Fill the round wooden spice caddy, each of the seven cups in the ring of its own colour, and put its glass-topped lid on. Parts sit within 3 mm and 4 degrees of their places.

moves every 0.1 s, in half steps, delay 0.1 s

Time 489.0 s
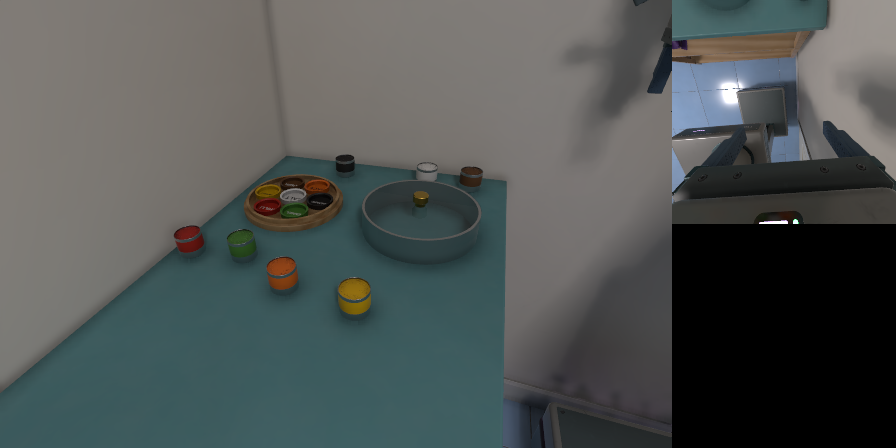C533 R634548404500600500534500594110e679466332

hold
B505500499
B516500498
B533500495
B547500492
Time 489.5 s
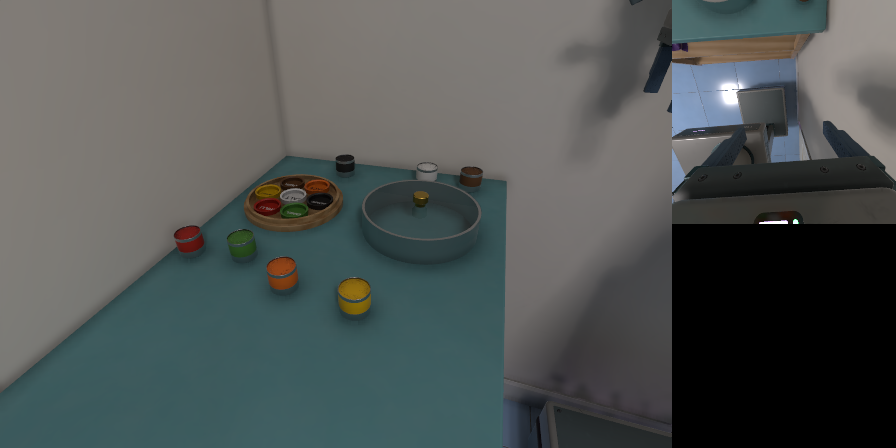C533 R627548407500600500534500594110e673466334

B557499490
B559499490
B556499492
B547500495
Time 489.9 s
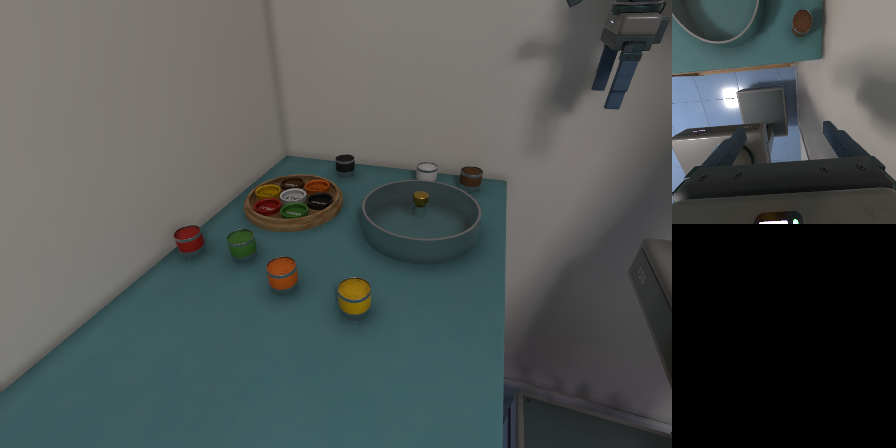C533 R607548417500600500537500593110e652466342

B534500496
B517500497
hold
hold
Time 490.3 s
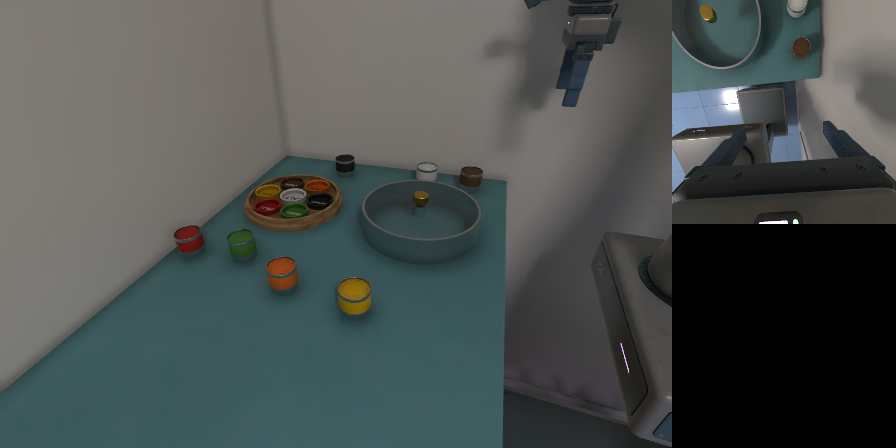C533 R601548420500600500537500593110e643466346

hold
hold
hold
hold
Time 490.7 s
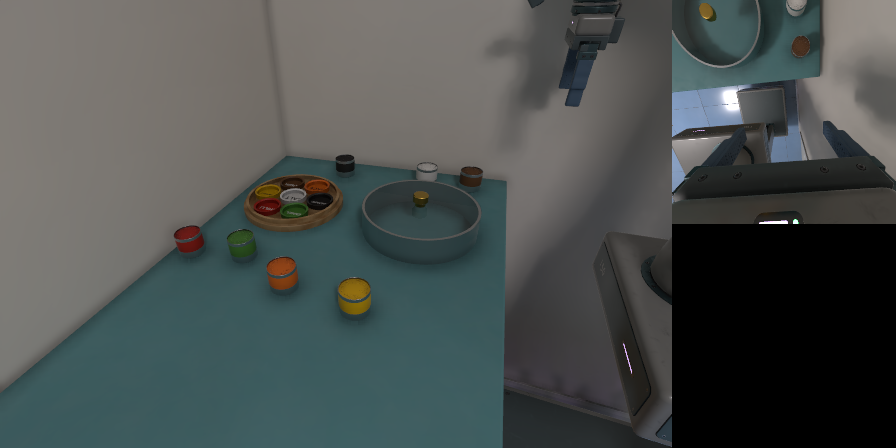C533 R602548420500600500537500593110e644466346

R490516510502506501462
R478532521505512503500
R470544530510524507500
R469546532512532511500
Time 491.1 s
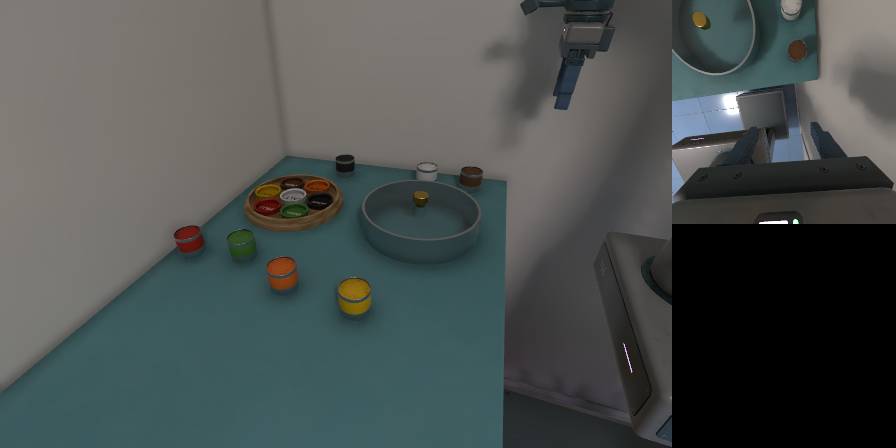C533 R598554423498600503545498589072e640465348

R469546532514538512500
R467548533514538512500
R467546533515538510500
R469546532515536510500
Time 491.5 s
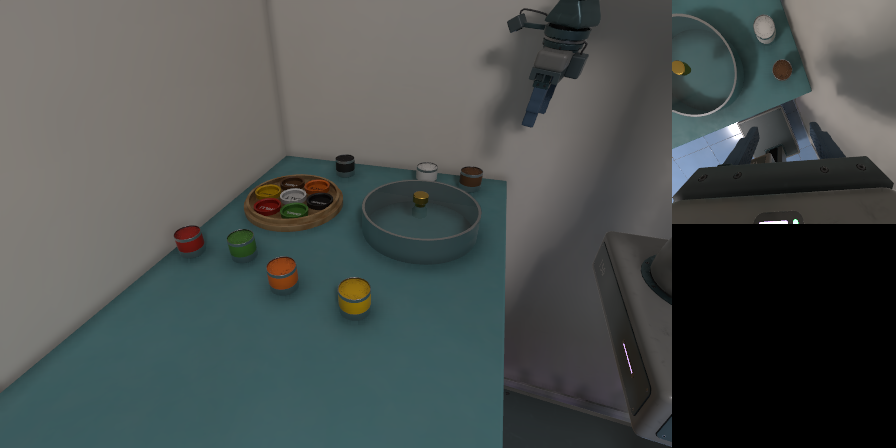C533 R590564430492598516570494572072e634465353

R469544532515536510500
R470546533515538513500
R470544533515538513500
R471544531514538512500
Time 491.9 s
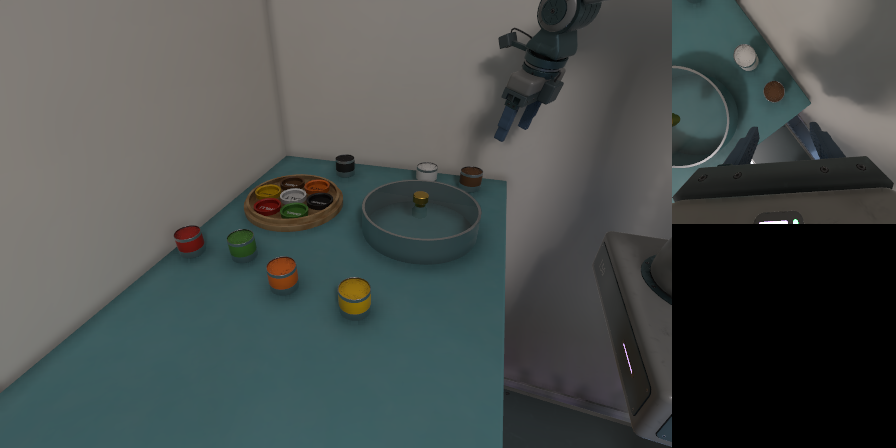C533 R584574437490596528586495550072e626466358

R470544533514536512500
R470546533515536510500
R470546533515538510500
R470546533514536512500
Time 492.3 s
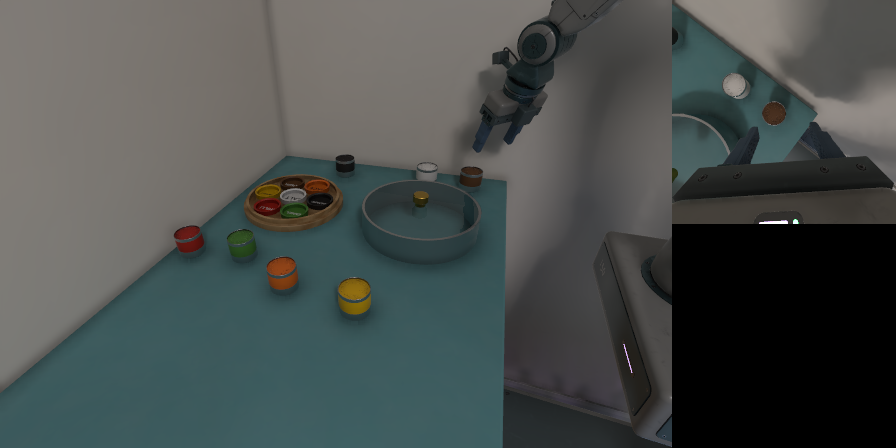C533 R579582443491592538596497529072e616468364

R472542530510526510500
R479536524507514505500
R487522515
hold
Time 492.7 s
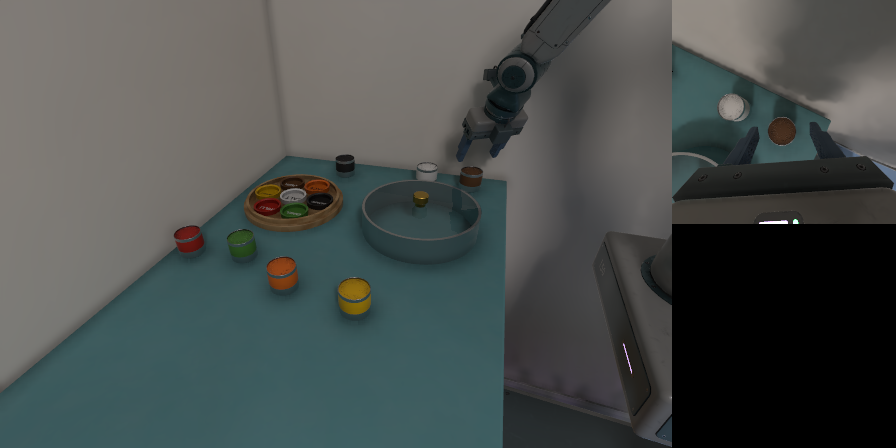C533 R574589447492590543599500517072e604472368

hold
hold
hold
R497520498
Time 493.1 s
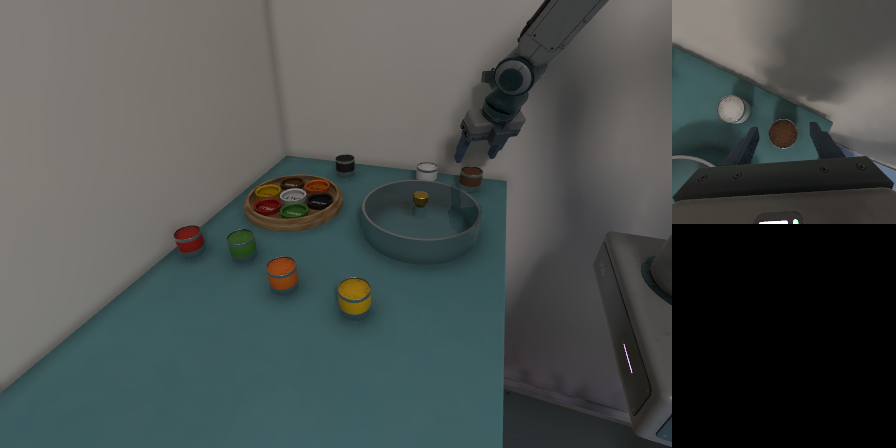C533 R574589448492590544599500517072e604472369

R496540495
R495548497
R498540499
R501536498
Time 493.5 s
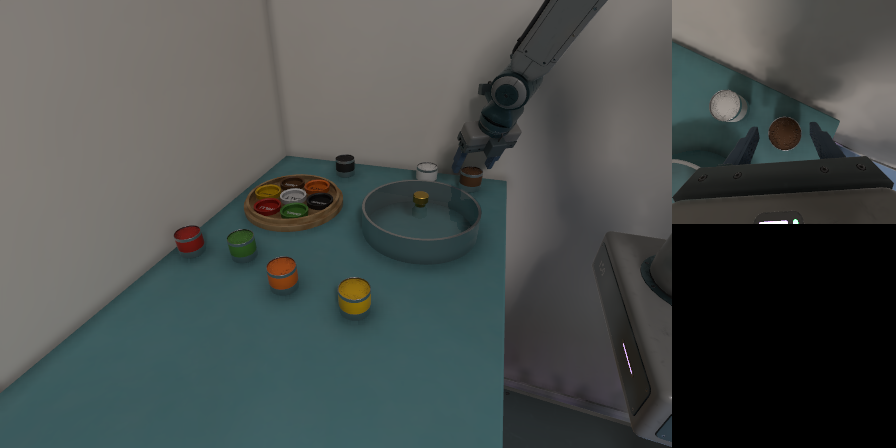C533 R573597447492590543599500517072e598475372

R501534498
R500522500
hold
hold
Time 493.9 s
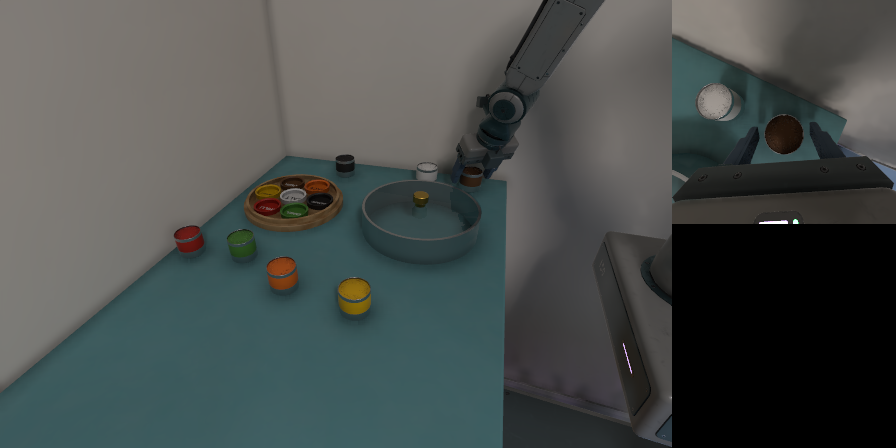C533 R573602447492590543598500517072e595477374

R500500500500500500469
hold
hold
hold
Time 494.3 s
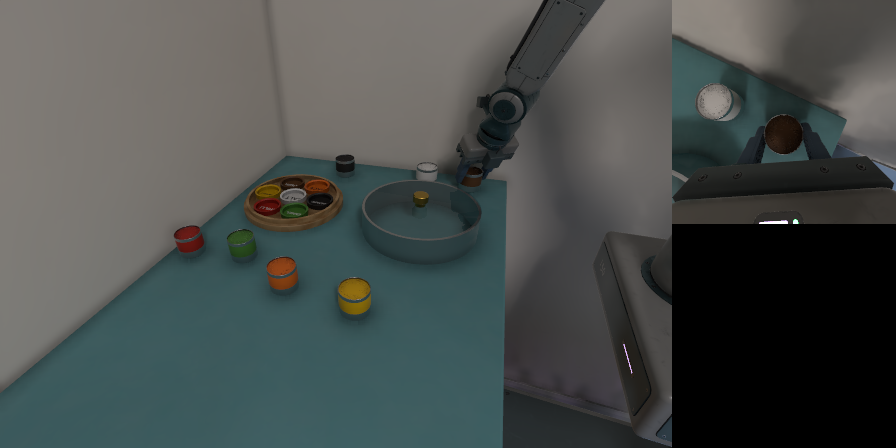C533 R573602447492590543598500517049e595477374

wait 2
R499478502500500500490
R494454501
R474428502
R449420504500498500500
R415430507500496500500
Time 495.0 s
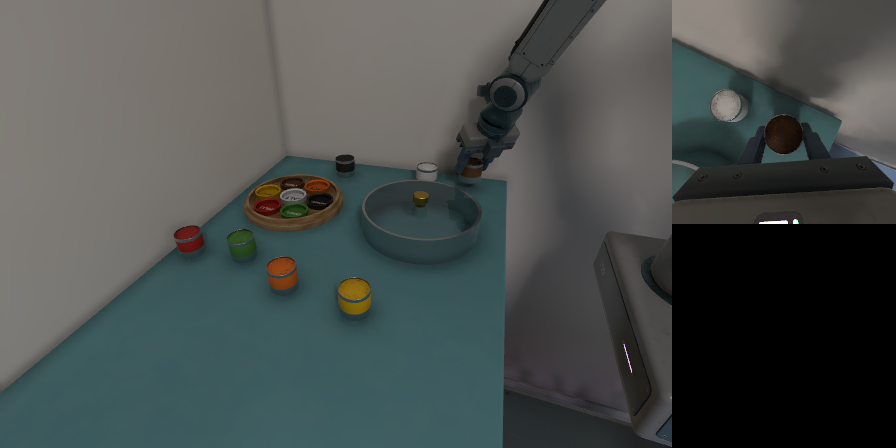C533 R570592447492590543598500517049e601473368

R395454508500494500500
R381478508
R377492510500496500500
R377498510500496500500
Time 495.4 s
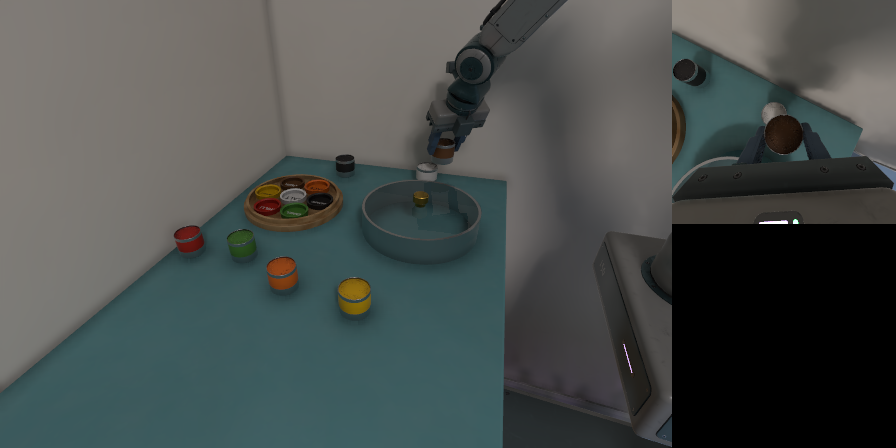C533 R549584448491590543598500520049e592476368

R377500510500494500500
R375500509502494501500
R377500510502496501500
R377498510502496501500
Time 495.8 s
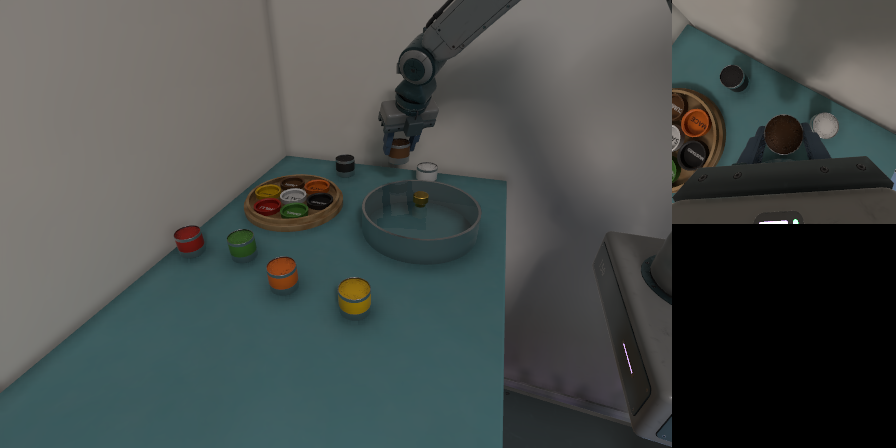C533 R521584450490590543597500524049e579485371

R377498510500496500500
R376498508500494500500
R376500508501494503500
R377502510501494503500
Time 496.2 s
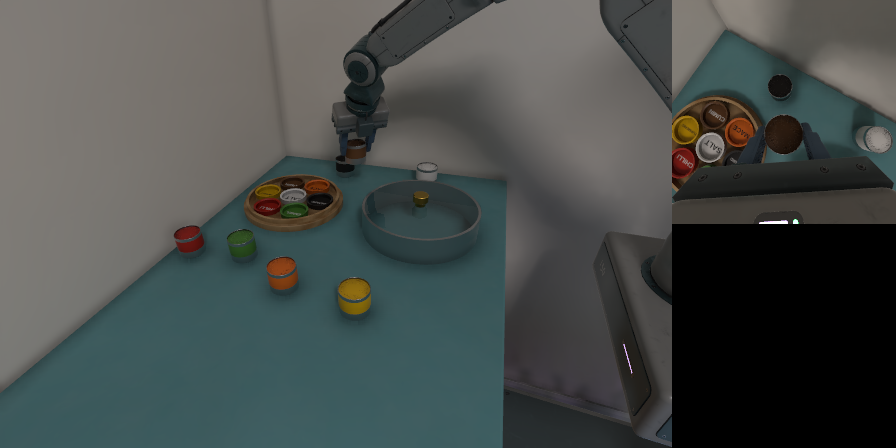C533 R496584451489590542596500527048e566498375

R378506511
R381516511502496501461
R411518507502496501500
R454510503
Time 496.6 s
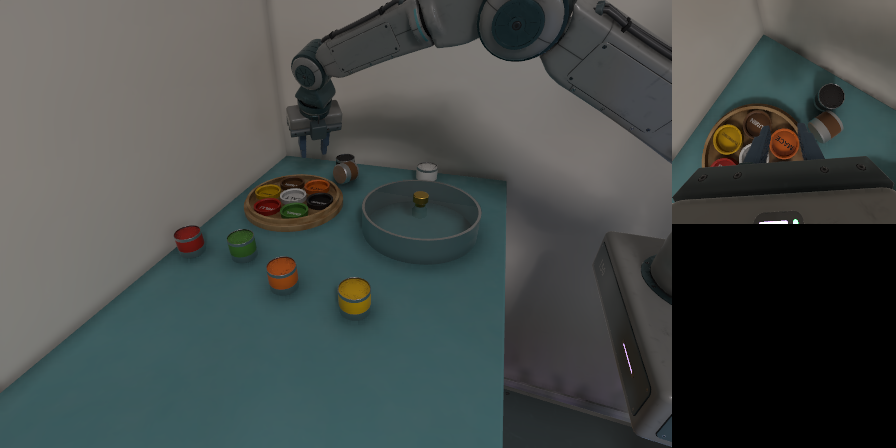C533 R474587453488590542596500529000e554518381

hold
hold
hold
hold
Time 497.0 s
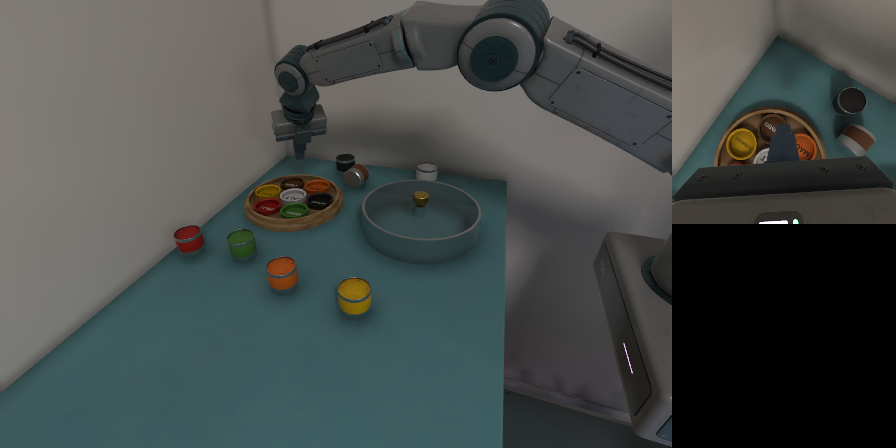C533 R472587453487590542596500530000e553519382

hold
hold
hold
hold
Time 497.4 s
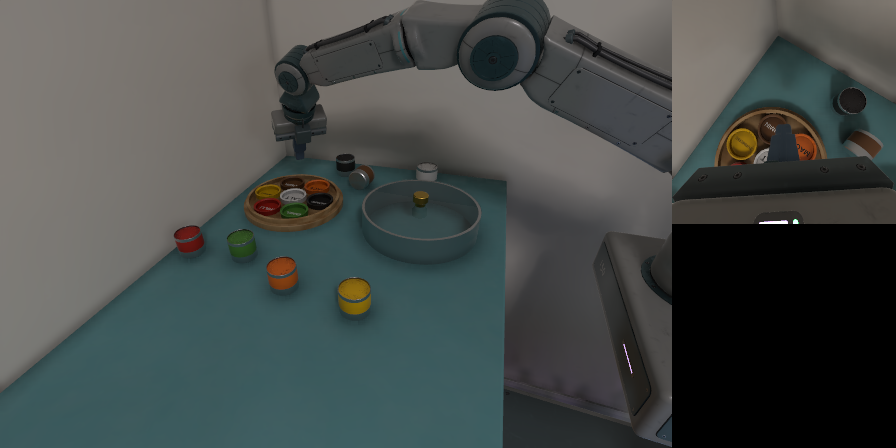C533 R472586453487590542595500530000e553519382

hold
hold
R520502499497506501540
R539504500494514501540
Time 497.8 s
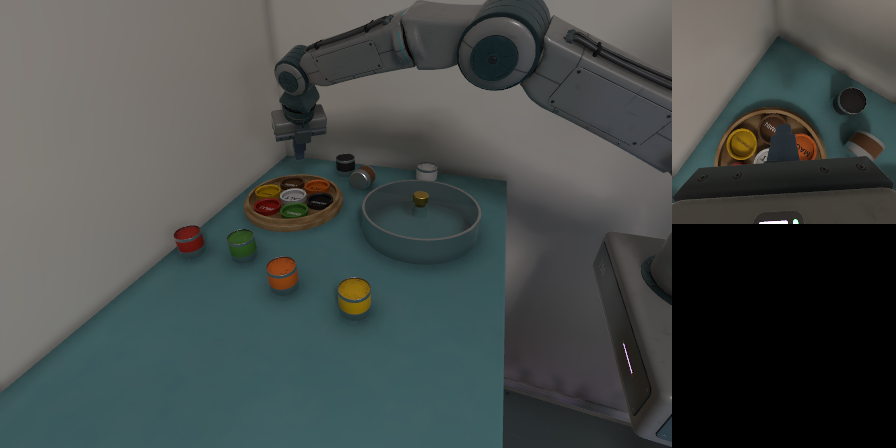C533 R472586453487590542596500530000e554518381

R552504499490524500540
R550506498486532503533
R548508497484536501500
R547504498484538501500
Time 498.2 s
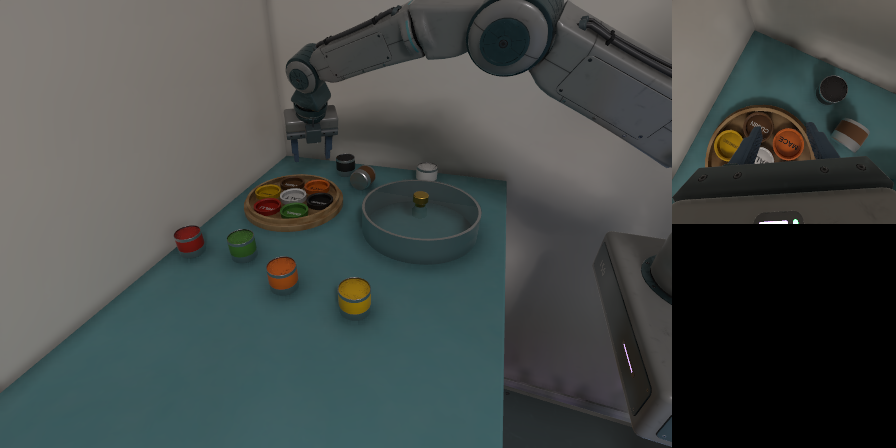C533 R483588453494593536600503509072e556513381

R546504497484536501500
R544506499484536501500
R546506497484536501500
R544504496484536501500
